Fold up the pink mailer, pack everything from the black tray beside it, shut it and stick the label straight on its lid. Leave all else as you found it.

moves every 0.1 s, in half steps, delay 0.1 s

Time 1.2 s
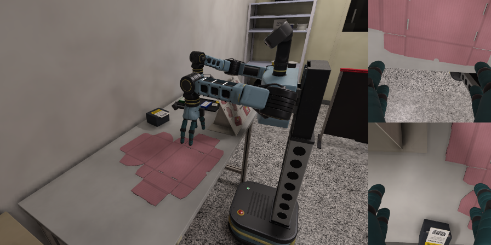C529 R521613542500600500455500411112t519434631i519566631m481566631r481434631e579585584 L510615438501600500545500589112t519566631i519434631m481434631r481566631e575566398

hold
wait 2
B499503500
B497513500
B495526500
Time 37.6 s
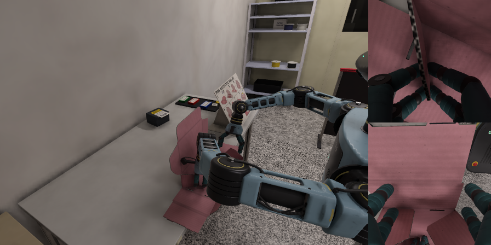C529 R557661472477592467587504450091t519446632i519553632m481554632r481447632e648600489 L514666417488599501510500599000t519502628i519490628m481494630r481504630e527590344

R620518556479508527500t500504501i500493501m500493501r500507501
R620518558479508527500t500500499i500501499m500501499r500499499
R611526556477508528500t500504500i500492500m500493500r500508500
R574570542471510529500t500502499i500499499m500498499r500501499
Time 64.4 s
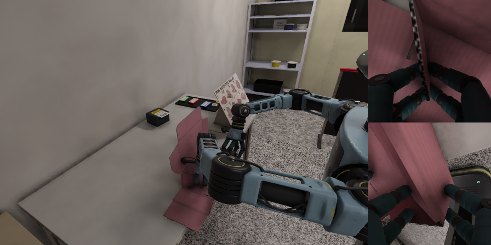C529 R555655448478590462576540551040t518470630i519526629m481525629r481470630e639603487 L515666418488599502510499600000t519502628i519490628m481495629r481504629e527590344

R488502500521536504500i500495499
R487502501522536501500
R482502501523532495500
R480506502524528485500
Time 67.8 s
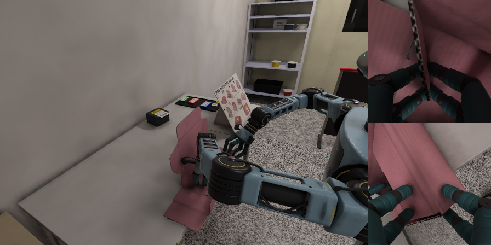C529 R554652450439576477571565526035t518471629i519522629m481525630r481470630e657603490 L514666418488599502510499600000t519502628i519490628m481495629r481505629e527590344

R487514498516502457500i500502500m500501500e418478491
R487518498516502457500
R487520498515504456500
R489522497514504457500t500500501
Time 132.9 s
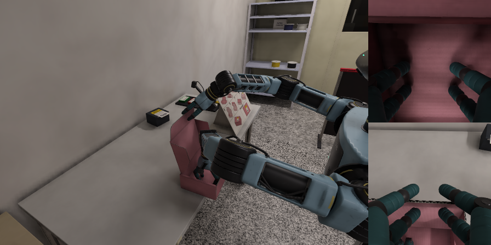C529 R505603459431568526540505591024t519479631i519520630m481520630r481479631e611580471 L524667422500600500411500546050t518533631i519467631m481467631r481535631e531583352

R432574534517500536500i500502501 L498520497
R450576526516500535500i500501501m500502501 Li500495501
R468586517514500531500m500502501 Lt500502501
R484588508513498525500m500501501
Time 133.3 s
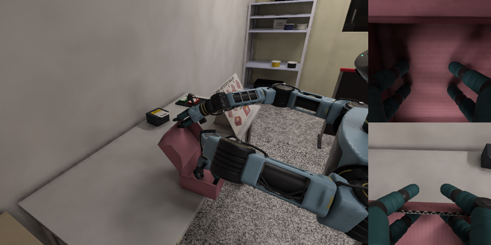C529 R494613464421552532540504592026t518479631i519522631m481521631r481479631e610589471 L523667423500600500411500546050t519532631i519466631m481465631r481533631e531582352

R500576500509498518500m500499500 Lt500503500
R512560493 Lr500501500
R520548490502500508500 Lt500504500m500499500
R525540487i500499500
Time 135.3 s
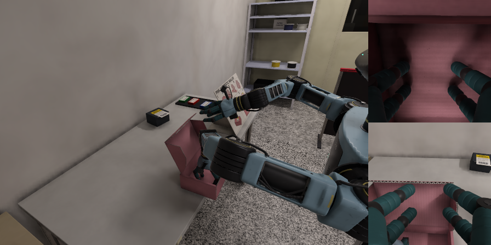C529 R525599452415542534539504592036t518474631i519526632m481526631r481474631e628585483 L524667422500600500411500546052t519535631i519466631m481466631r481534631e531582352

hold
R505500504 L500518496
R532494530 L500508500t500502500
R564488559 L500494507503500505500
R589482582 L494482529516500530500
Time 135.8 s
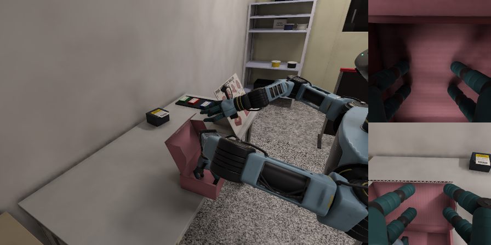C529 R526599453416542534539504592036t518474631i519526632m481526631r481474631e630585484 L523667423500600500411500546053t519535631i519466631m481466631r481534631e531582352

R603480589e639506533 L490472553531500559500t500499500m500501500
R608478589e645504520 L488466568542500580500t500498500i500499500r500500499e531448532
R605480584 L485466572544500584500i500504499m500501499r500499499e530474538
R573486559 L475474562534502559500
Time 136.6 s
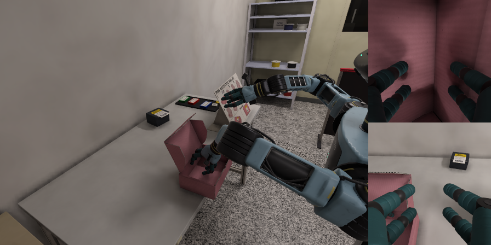C529 R550594475416542533539504592036t518474631i519526632m481526631r481474631e664587489 L515660440451583525426445539053t519534631i519465631m481466631r481534631e536576359

R503498498 L446498526
L446498526
L449500524
L463500516
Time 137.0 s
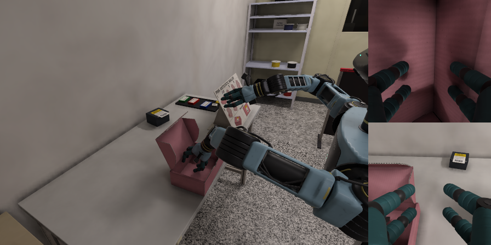C529 R550594475416542534539504592036t518474631i519526632m481526631r481474631e664587489 L505660445451583525426445539052t519534631i519465631m481466631r481534631e537581362

L484494505
R501500497 L519468489
L546436475
L559408466e500422465
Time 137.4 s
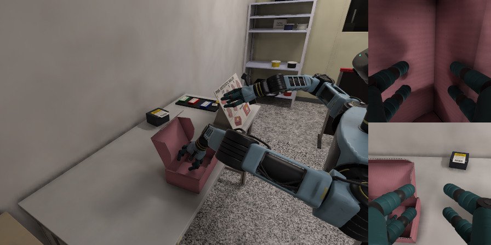C529 R550595475416542534539504592036t518474631i519526632m481526631r481474631e664587489 L501659447451583525426444538052t519534631i519466631m481466631r481534631e537582362

L557400468
L539426476
L521460488
L506488494
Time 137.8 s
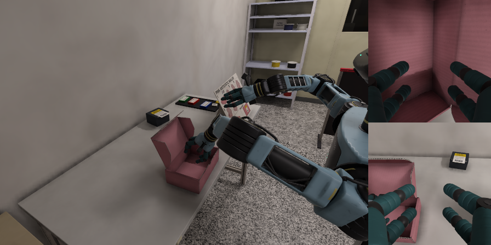C529 R550594475416542534539504592036t518474631i519526632m481526631r481474631e664587489 L510644442450582526427443538052t519534631i519466631m481466631r481534631e537570356

hold
L501498497
hold
hold
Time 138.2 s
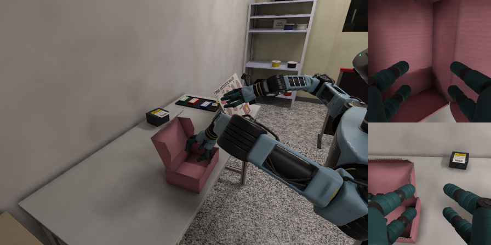C529 R550595476416542534539504592036t518474631i519526632m481526631r481474631e664587489 L511643442450583526426444538052t519534631i519466631m481466631r481534631e537569356

hold
R502498496 L501498495
hold
L501496495
L501498495
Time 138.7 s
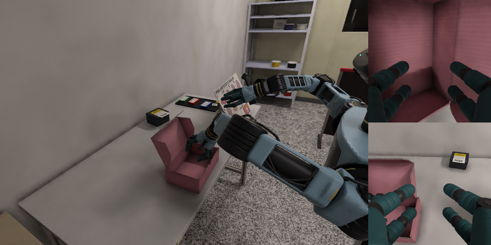C529 R550595475416542534539504592036t518474631i519526632m481526631r481474631e664587489 L511642441450583525426444538052t519534631i519466631m481466631r481534631e537569356

hold
hold
R505500501497502499500i500501500m500501500 L505494492
R534516526485518495500t500497500i500504500m500503500r500497500 L527464474
R566534556469538491500t500495500i500506500m500505500r500495500 L551436448
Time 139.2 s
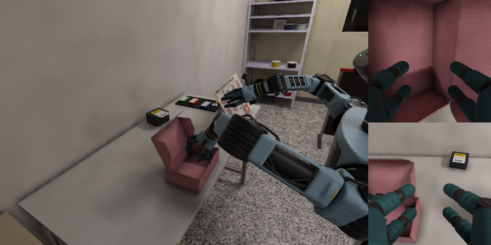C529 R551595476416542534539504592036t518474631i519526632m481526631r481474631e664587489 L511642441450583525426444538052t519534631i519466631m481466631r481534631e537568355

R592546578458554488500t500494500i500506500m500506500r500494500 L563428408
R601552586454560486500 L566444373
R602554588454562486500t500494500i500506500m500507500r500493500 L551466352497498495500e493452376
R601556589453562484500 L534484344494498490500e492470367
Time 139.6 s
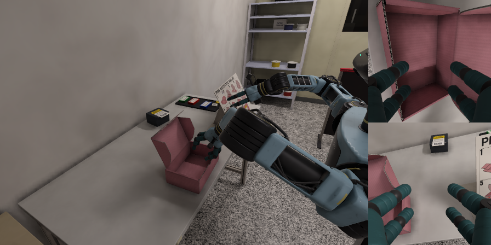C529 R561600485426552542557517580046t518469631i519531632m481531631r481469631e673589488 L519633432450583526427444538052t519534631i519466631m481466631r481534631e537559343

R600558591453562484500t500493500i500508500m500507500r500493500 L518494344491498482500e491490358
R601558593453562484500 L509498345488500477500
R601558593453562484500t500493500i500508500m500507500r500493500 L501500343486500473500
R601558593453564484500m500506500r500494500 L492502341485500472500e499570337
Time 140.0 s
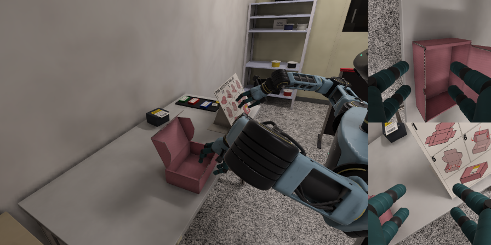C529 R581612503450572547584530545061t518461631i519539632m481538631r481462631e682591486 L524630403456587524423450540052t519534631i519466631m481466631r481534631e535556319

R604554591453564484500t500493500i500507500m500508500r500492500 L483506337485500472500e507604334
R608550589453562484500t500494500i500506500r500494500 L473510336485500472500e521624342
R615542585453562484500t500493500i500507500m500507500r500493500 L459514333485500472500e541632356
R622536582454562486500t500494500i500507500m500507500r500493500 L452514340484500474500
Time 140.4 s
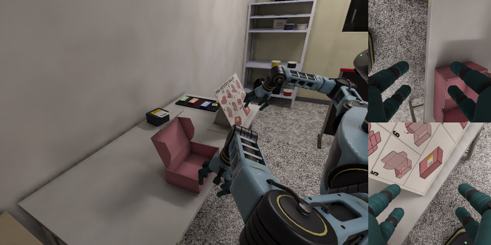C529 R598621519472588539596529503076t518454631i519546632m481546631r481454631e686592484 L522630377471594518417465543052t519534631i519466631m481466631r481534631e536571290

R626532580454562486500t500494500i500507500m500507500r500493500 L463512385488498479500
R628532579454562486500t500494500i500507500m500507500r500493500 L481506437
R629534581453562484500t500494499i500506499m500507499r500494499
R621534576456560485500 L500502496496500500500
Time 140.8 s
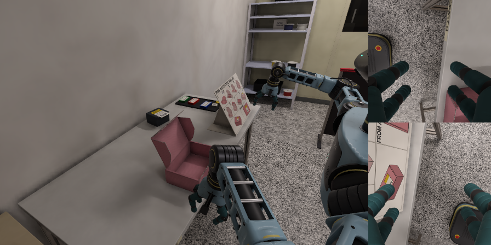C529 R616627530488597523593519468089t518447631i519553632m481552632r481447632e688592483 L517632356482597514413478545052t519534631i519466631m481466631r481534631e544587275

R586522553468542489500t500498500m500503500r500497500
R548510525m500501500
Ri500501500
R503498498501502497500
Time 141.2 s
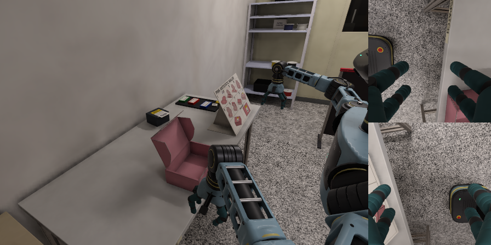C529 R635632542499600499579501439099t518442631i519557631m481558631r481442631e684592485 L516633356483598511413479545052t519534631i519466631m481466631r481534631e544587275

R501498497
hold
hold
hold
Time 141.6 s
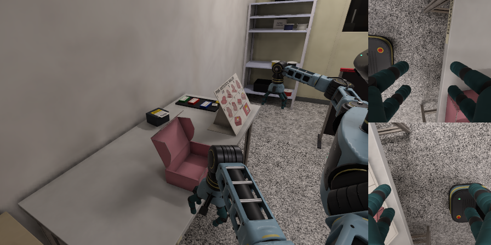C529 R635632542500600499578500438100t518442631i519558631m481558631r481442631e684592485 L516633355483598511413479545052t519534631i519466631m481466631r481534631e544586275

R500498500
L499498498
hold
hold
L502500499
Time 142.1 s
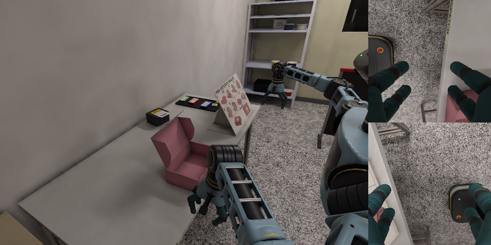C529 R635632542500600500578500438100t518442631i519558631m481558631r481442631e684592485 L516633355483598511413479545052t519534631i519466631m481466631r481534631e544586275

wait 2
R502496499 L501496497
R502488499e500486500 L501488497e500488500
R501474497e500472500 L501476497e500474500
R501460497e500456500 L501460497e500458500
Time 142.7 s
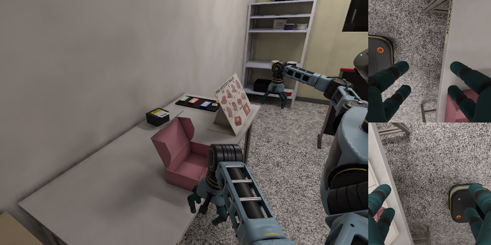C529 R635631542500600500578500438100t518442631i519558631m481558631r481442631e684592485 L516632356483598511413480545052t519534631i519466631m481466631r481534631e544586275

R501446497e500448500 L501448497e498448501
R501434497e498442501 L501436497e498442501
R501430497e497440502 L502432499e499438503
R501436497e498442501 L502436499e499442503
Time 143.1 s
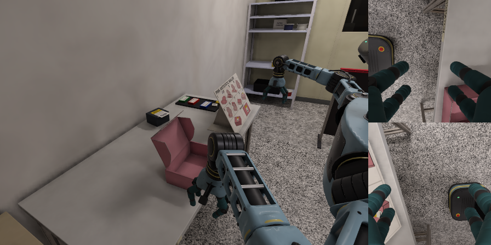C529 R635622542500600500578500438100t518442631i519558631m481558631r481442631e684584485 L516623355483598511413479545052t519534631i519466631m481466631r481534631e544578275

R502444499e498448501 L501444497e498446501
R502446499e498448501 L501448497e500448500
R502446499e498448501 L501446497e500446500
R501444497e500446500 L502446499e498446501
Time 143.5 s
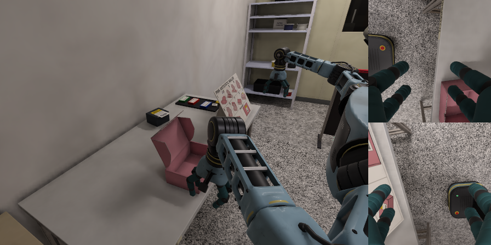C529 R635613542500600500578500438100t518442631i519558631m481558631r481442631e683575485 L516614355483598511413479545052t519534631i519466631m481466631r481534631e543569275

R501444497e500446500 L501446497e498444501
R501442497e500444500 L501444497e498442501
R501442497e500442500 L501442497e500442500
R501440497e500442500 L501440497e500442500
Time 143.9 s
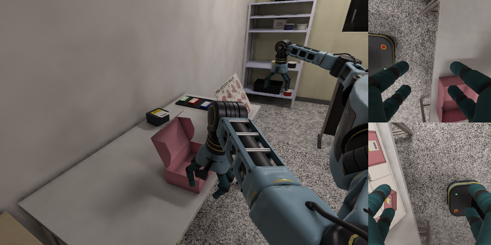C529 R635603542500600500578500438100t518442631i519558631m481558631r481442631e683565485 L516603356483598511413479545052t519534631i519466631m481466631r481534631e543560275

R501442497e500444500 L501444497e500442500
R502444499e500444500 L501446497e500444500
R502450499e500446500 L502450499e500444500
R501458497e502448499 L502458499e500448500
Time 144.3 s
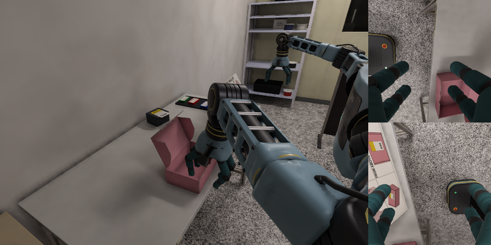C529 R635593542500600500578500438100t518442631i519558631m481558631r481442631e683556485 L516594355483598511413479545052t519534631i519466631m481466631r481534631e543550275

R502472496e502464499 L502472499e500462500
R502484496
hold
hold
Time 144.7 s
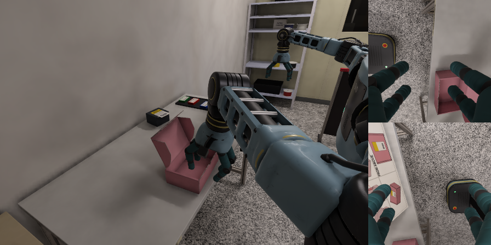C529 R635589542500600500578500438100t518442631i519558631m481558631r481442631e684549485 L516590356483598511413479545052t519534631i519466631m481466631r481534631e544543275

hold
hold
L502498496 B501496502
B502491505
B504485508
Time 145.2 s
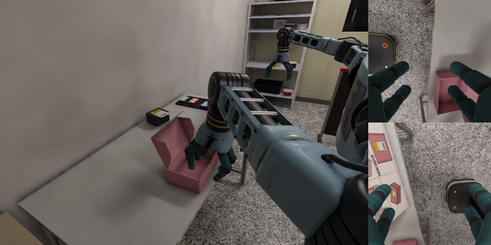C529 R635589543500600500579500438100t518442631i519558631m481558631r481442631e684549485 L516590356483598511413479544052t519534631i519466631m481466631r481534631e544543276

B506480511
B507475514
B509470516
B510464519
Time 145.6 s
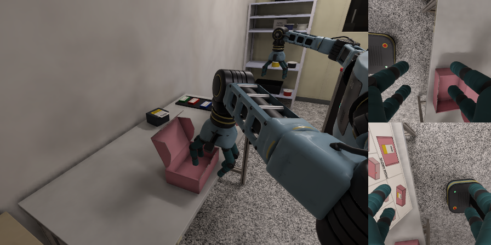C529 R631589551500600500581500441100t518442631i519558631m481558631r481442631e682549494 L519590360482598511411480542052t519534631i519466631m481466631r481534631e549543280

B512460521
B513456524
B514452526
B515448529
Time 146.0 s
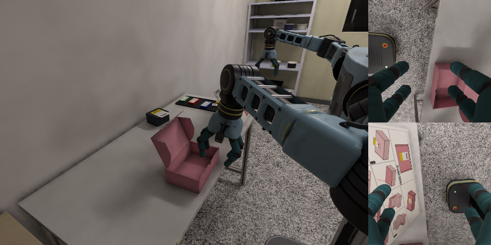C529 R624589567500600500584500446100t518442631i519558631m481558631r481442631e679549513 L525590370482598510409479536052t519534631i519466631m481466631r481534631e559543291

B516444530
B517441532
B518439533
B520437534
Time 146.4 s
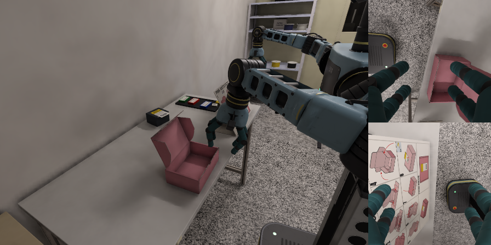C529 R615589586500600500588500453100t518442631i519558631m481558631r481442631e673549539 L531590381481598508406479529052t519534631i519466631m481466631r481534631e572543307

B520434535
B520433537
B521432537
B521431537
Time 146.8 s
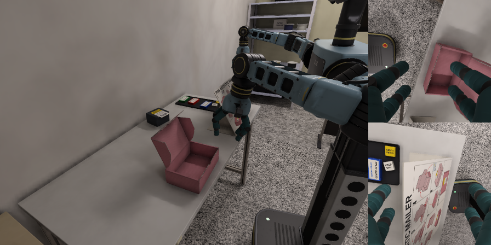C529 R598589613500600500593500463100t518442631i519558631m481558631r481442631e662549568 L538590400480598506404480518052t519534631i519466631m481466631r481534631e586543328

B521431537
B521432537
B521432537
B520433537
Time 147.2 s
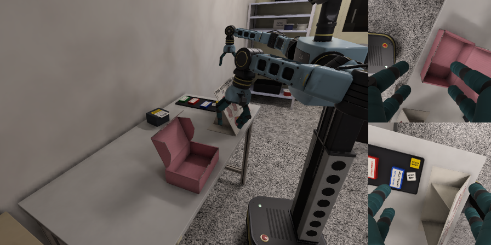C529 R579589636500600499596500474100t518442631i519558631m481558631r481442631e648549598 L542589417480598503402479507052t519534631i519466631m481466631r481534631e598543351

B519435536
B519437534
R502496496 B518439532
B517442531
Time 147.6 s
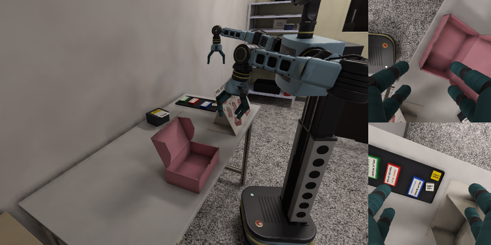C529 R559589655500600499599500484100t518442631i519558631m481558631r481442631e631549625 L545589434479598501402479497052t519534631i519466631m481466631r481534631e607543374

B516445530
B516448528
B514452526
B513457524
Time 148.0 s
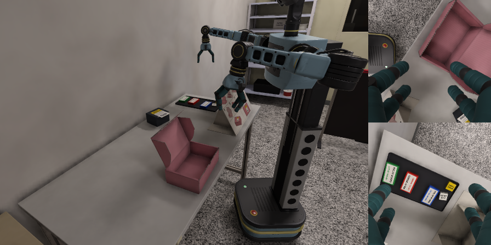C529 R543589669500600499600500491100t518442631i519558631m481558631r481442631e615549647 L546589447479598500403479490052t519534631i519466631m481466631r481534631e613543395

B511461521
B510466518
B508471516
B507476513
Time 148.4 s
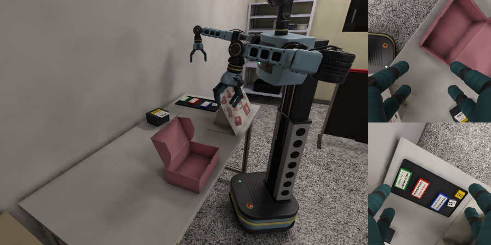C529 R529589679500600500600500497100t518442631i519558631m481558631r481442631e602549662 L546590458479598498403479484052t519534631i519466631m481466631r481534631e616543410

B505481510
B504486507
B502492505
hold
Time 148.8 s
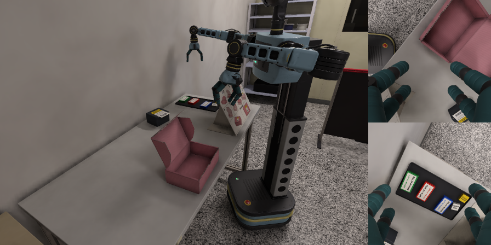C529 R522589683500600499600500501100t518442631i519558631m481558631r481442631e596549668 L545589463480598498404479481052t519534631i519466631m481466631r481534631e617543417

hold
hold
hold
hold
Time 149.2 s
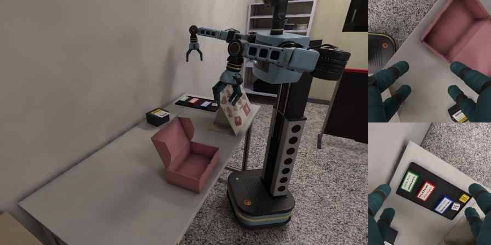C529 R521589683500600500600500501100t518442631i519558631m481558631r481442631e595549669 L546590463479598498404479480052t519534631i519466631m481466631r481534631e618543418

R497540475500512500500t500502500i500497500m500498500r500502500
R495580447500526500500t500503500i500494501m500494501r500505501
R492610424500534500500t500511501i500482502m500482502r500518502
R493618418500538500500t500504500i500495500m500495500r500504500
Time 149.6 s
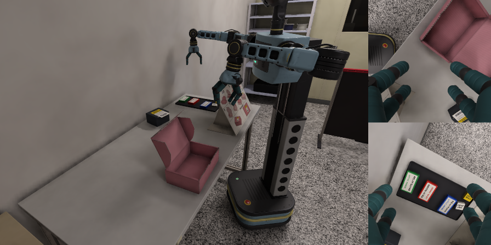C529 R520597678501600500600499493094t518445631i519555631m481555632r481445632e595550669 L546589463480598498404479480052t519534631i519466631m481466631r481534631e617543418

R491622416500538502500t500503500m500499499r500501499
R491622418500540502500t500503500i500497500m500497500r500502500
R491622418498540502500t500512500i500483500m500483500r500516500
R491622416498540502500t500503499i500497499m500497499r500502499
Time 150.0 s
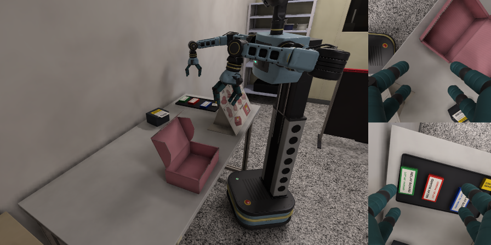C529 R518615666501600501596500473083t518450632i519549632m481549632r481450632e595552669 L546590463480598498404479480052t519534631i519466631m481466631r481534631e617543418

R491622416500538502500t500501499r500500499
R493616420500536502500
R496582443500526502500t500499500
R498544469
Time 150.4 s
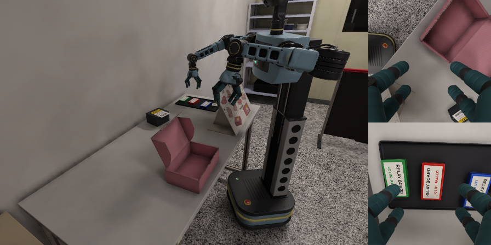C529 R517635653501600501588500453074t518454631i519545631m481545631r481455632e588556666 L545590463479598498404479480052t519534631i519466631m481466631r481534631e617543418

hold
hold
hold
hold
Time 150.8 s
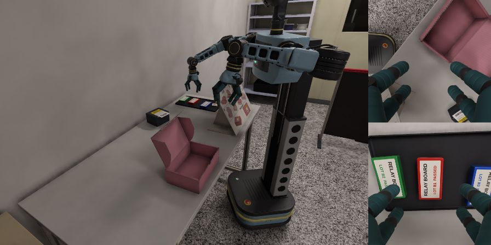C529 R516641649500600500585500447076t518454631i519546631m481546631r481454631e586558665 L546590463479598498404479480052t519534631i519466631m481466631r481534631e618543418

R502534500e489502494
R502570500
R504598501
R504604501
